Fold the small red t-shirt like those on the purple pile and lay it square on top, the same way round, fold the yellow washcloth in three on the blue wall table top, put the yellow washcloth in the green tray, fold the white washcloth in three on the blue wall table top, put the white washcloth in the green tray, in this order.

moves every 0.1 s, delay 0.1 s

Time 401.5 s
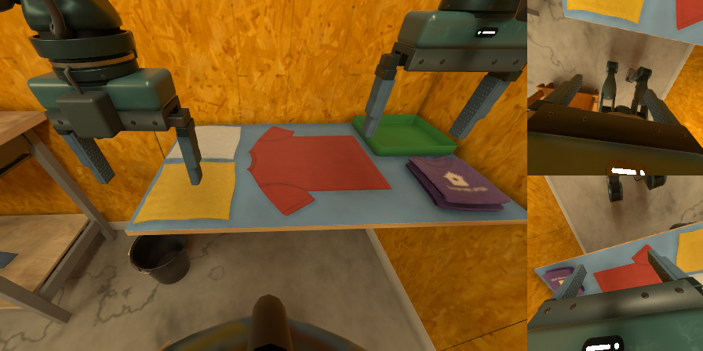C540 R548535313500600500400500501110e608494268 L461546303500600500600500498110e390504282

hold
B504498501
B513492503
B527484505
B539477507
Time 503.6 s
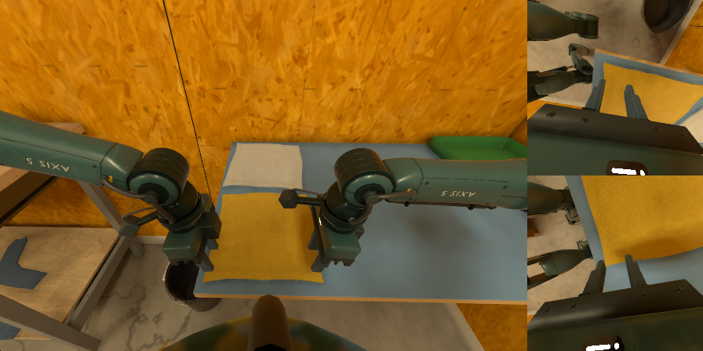C540 R523599303486599500502500600035e606545293 L472600303514599500502500600035e395517294

R500511498 L500512499
R500516498 L500516499
R500518498 L500517499
R500517498 L500517499e504506505
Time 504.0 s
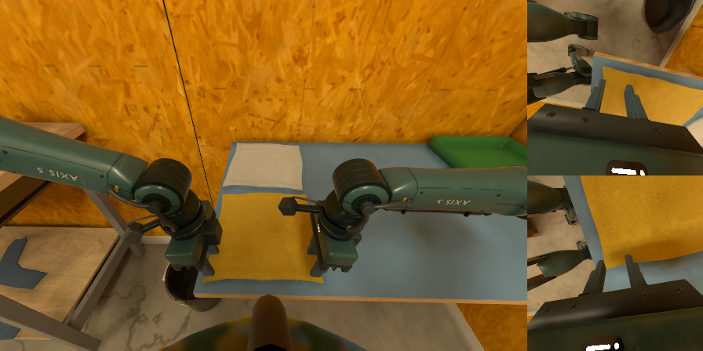C540 R523604302487599500502500600035e606547293 L472605302514599500502500600035e396519295

R500515498 L500515499e503505504
R500511499e500503499 L500511500e503504503
R500508500e500501500 L500508500
R499505500 L500505500
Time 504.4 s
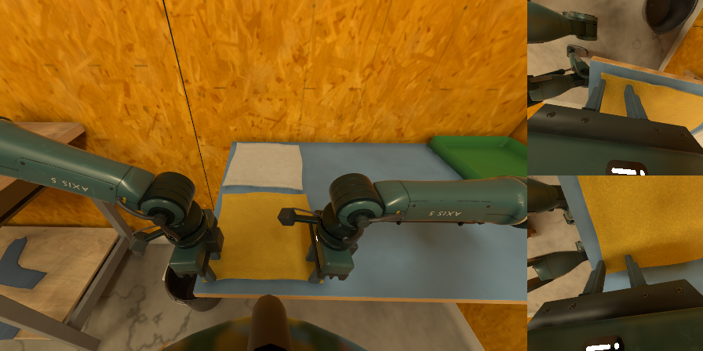C540 R523610301486599500502500600035e605550292 L472610302514599499502500600035e397521297

R500503499500500500497 L500503500
R500502500 L500503500
hold
hold
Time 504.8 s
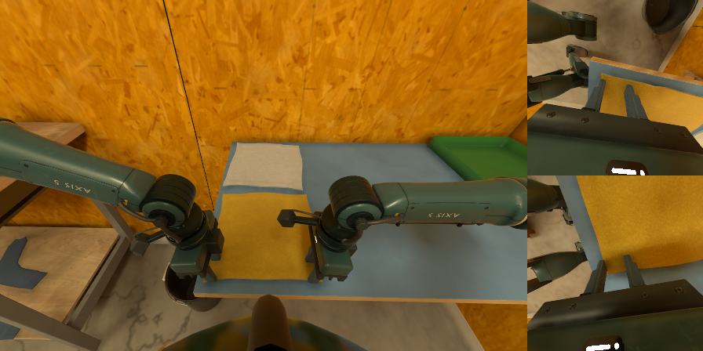C540 R523610302486599500502500600032e605550293 L472611302514599500502500600035e398522298

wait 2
R500502501500500500495 L500503501500500500492
R500502503500500500490 L500503503500500500490
R500502504 L500502504500500500490
R501502504500500500492 L500503504500500500490
R501502504 L500503504
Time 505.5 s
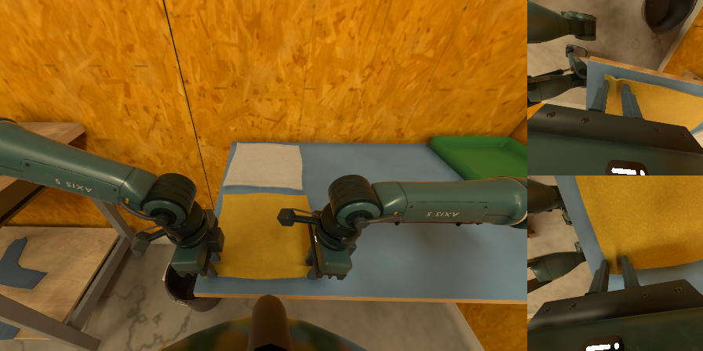C540 R523610302486599500502500600022e605550293 L472611303514599500502500600024e398522298

R501502504499500500493 L500502504500500500492
R500502504499500500493 L500503505500500500492
R500502503 L500503504
R500502503500500500495 L500502503
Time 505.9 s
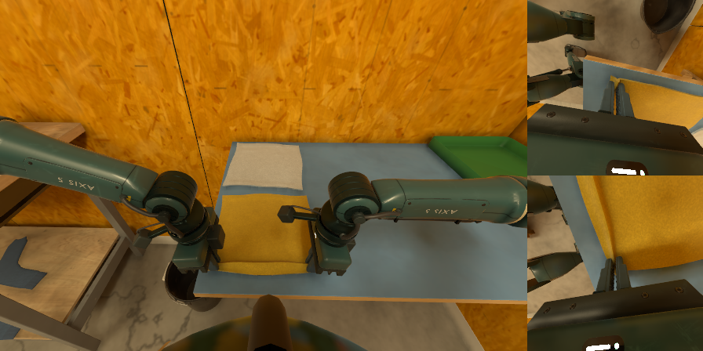C540 R523610304486599500502500600006e605550293 L472611304514599500502500600006e398522298

R500502503 L500502503
hold
hold
hold
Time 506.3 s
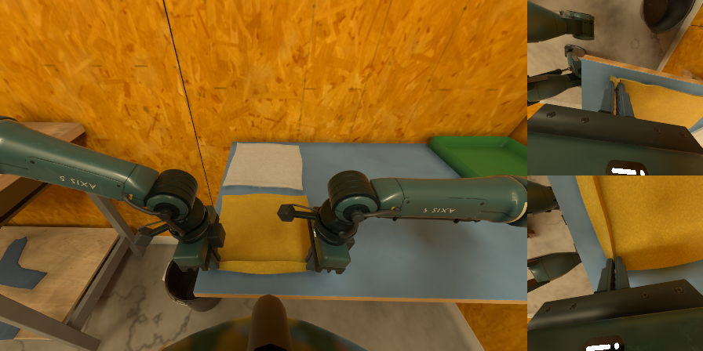C540 R523610305486599500502500600004e605550293 L472611305514599500502500600006e398522298

R501500501 L500500501
R501497501499500500500 L500497501499500500500
R500493502 L500493502
R500490503498500500500 L500490503498500500500
R500487505495500500500 L499488504495500500500
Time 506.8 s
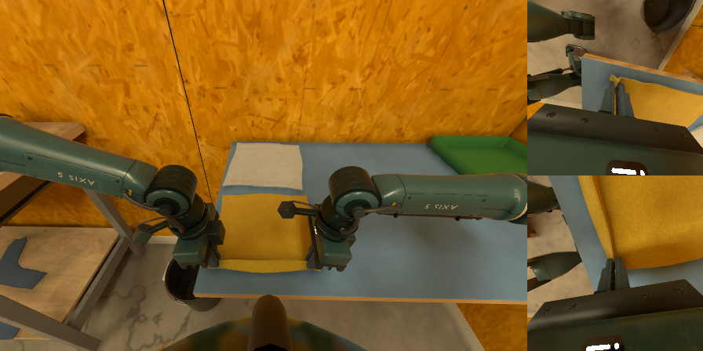C540 R523608305486599499502501600004e605549293 L472609305514599499502501600006e398521297

R500486507492500500500 L500486506492500500500
R500487509490500500500 L500487509490500500500
R500488510489500500500 L500488511489500500500
R500489512488500500500 L500490512488500500500
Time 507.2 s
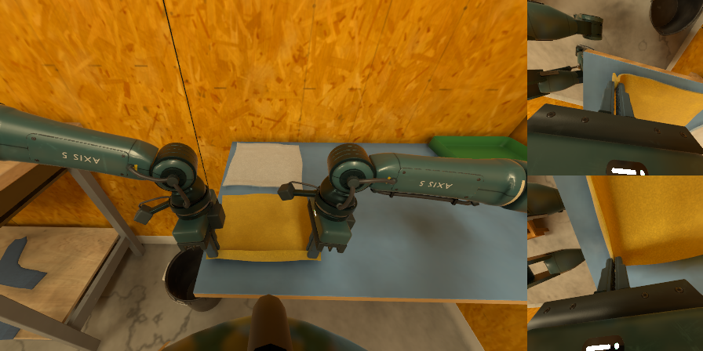C540 R523603308486598488502513599004e604547294 L472604309514598487502512599005e397520297

R500490513488500501500 L501491512488500500500
R500493513487500501500 L501493513488500500500
R501495513487500500500 L501494514488500500500
R500497514487500500500 L500497514487500500500
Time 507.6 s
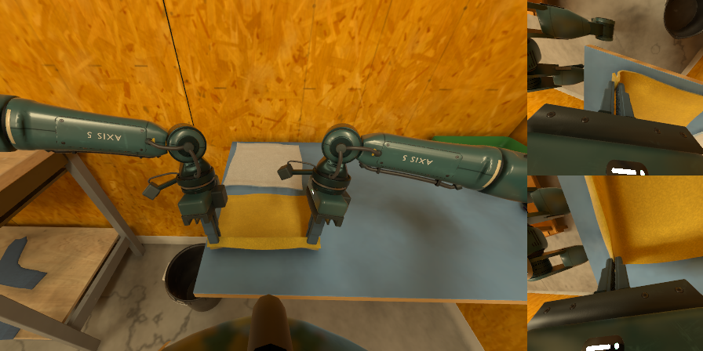C540 R523599313485594471502530595004e600547297 L472600314513595470502530596005e400523299

R500499514487500500500 L501498514487500500500e516507511
R501501513487500500500 L500500513487500500500
R501502513487500500500 L500502513487500501500
R500504513487500500500 L500504513487500501500
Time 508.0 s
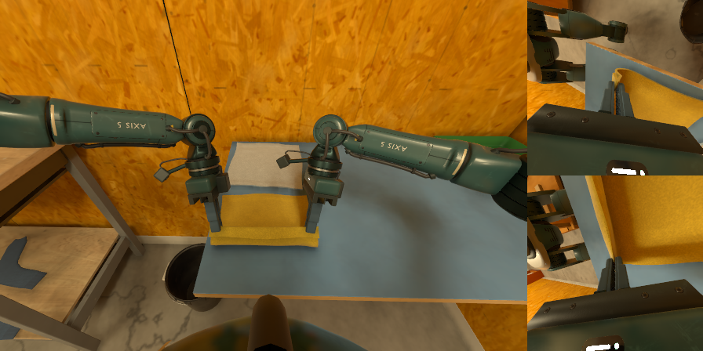C540 R524599319485587454502547588004e594548300 L472599319513587453502547588005e405526304

R500506512487500500500 L501506513488500500500
R501509511489500500500 L500509511489500500500
R501511510490500500500 L500511510490500500500
R500511508492500500500 L500511508492500501495
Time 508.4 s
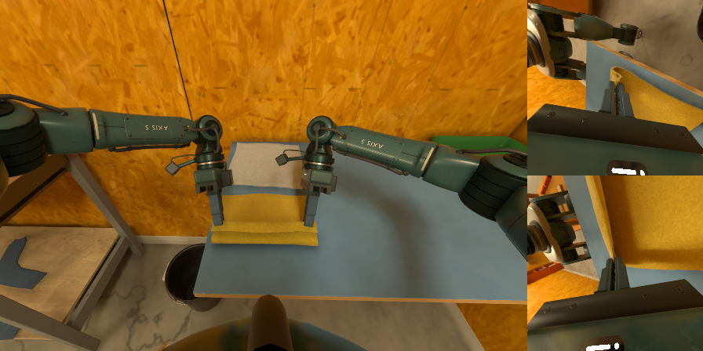C540 R524601324485578439501562579004e586552304 L472602324513578439502562579005e413533308

R500510505494500500500 L500510506495500500500
R500508503496500500500 L500508503497500500500
R500506502 L500506502498500500500
R500503501 L500504501
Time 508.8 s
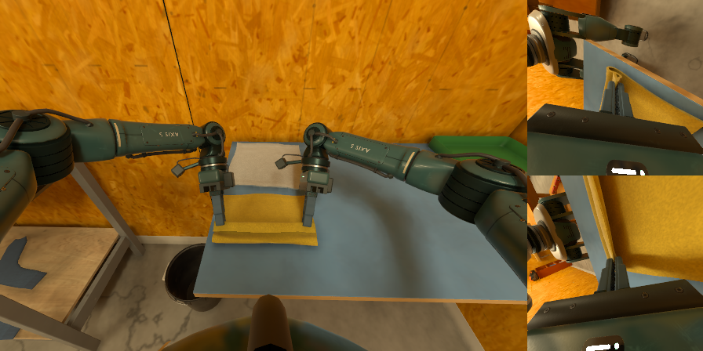C540 R524605326484573433501568574004e581555306 L472606327513573433502567574004e418538310

R500501500499500500500
L500500500
R500500500 L500500500499500500500
hold
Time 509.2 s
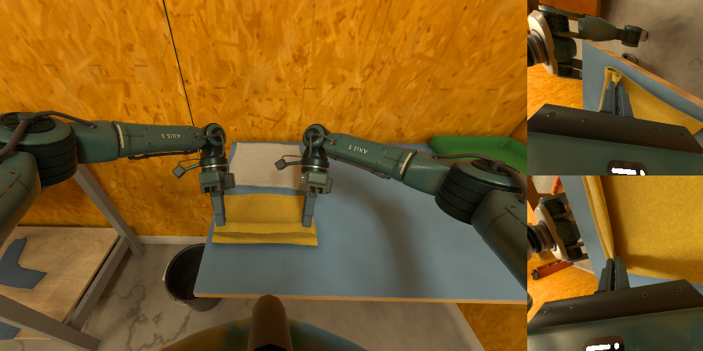C540 R524606326484572433501568573004e580555306 L472606327513573433502568574004e419539311

hold
R500502498505500500500 L500501498504500500500
R500503497510500499510 L500502496510500500510
R500501496514500499500 L500501496514500500500
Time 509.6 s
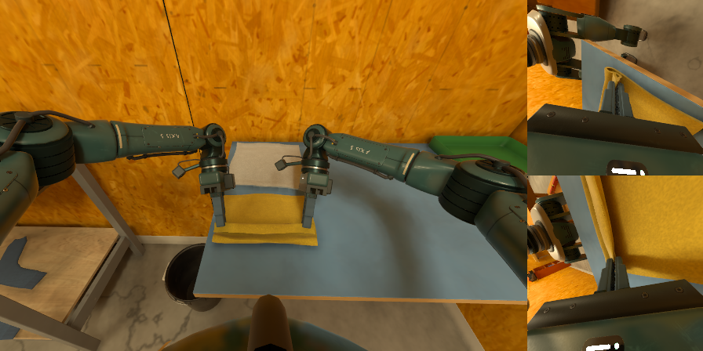C540 R524606326485575436501565576004e581555305 L472607326513575435502565576005e419539310

R500499498516500500522 L500500498516500500517
R500498499518500500500e521487492 L500499500518499500500e482479490
R500498500518500500516 L500498500519499500516
R500498500519500499500 L499498500519500500500
